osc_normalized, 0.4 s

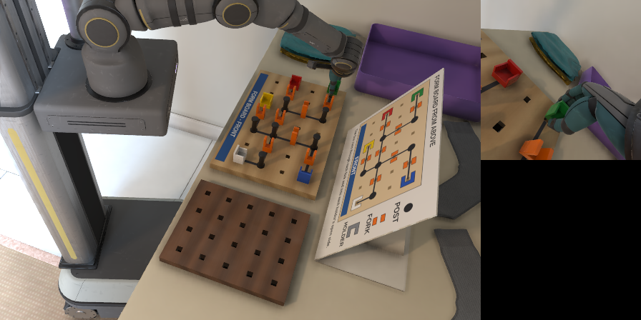R 613 182 816, 0 0 -100, 33 94 0, 21, tips 12 22 105, 18 56 105, 3 56 105. Base. Camera 304 -762 1573, 4 65 -76, 100 0 6

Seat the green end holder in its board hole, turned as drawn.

[-0.004, 0.000, -0.027, -0.002, 0.000, 0.036, 0.84, 0.000, 0.000, 0.000, 0.000, 0.000, 0.000, 0.000, 0.000, 0.000, 0.000, 0.000, 0.000]
